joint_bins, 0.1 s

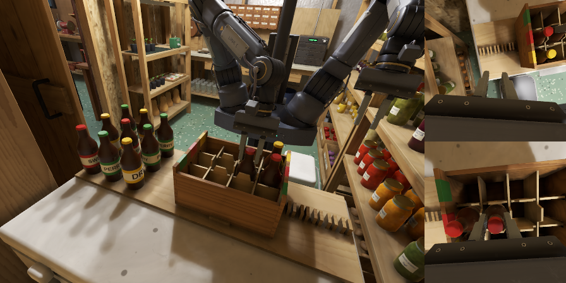R joints -16 47 23 89 -52 57 63, 519 14 174, 26 0 -96, -1 -100 -1, 33. L joints -13 -2 -13 110 -17 53 -12, 421 269 295, 33 -9 -94, -27 -96 0, 23. Torso joints 582. Base. Camera 979 64 500, -80 -28 -53, -36 93 5

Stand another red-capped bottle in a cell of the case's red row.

128 128 128 128 128 128 128 114 128 128 128 128 128 128 128 54 128 128 128 128
